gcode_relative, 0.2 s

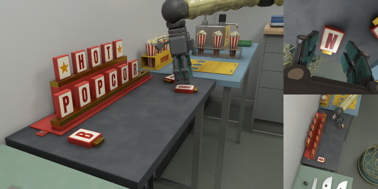R 680 8 54, -16 -6 -99, 36 -93 0, 61. Camera 254 782 320, 59 -73 -35, -78 -62 -2

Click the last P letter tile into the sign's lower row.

G91 G1 X0.0 Y0.0 Z0.0 A0.2 B0.1 C0.1 S61.1
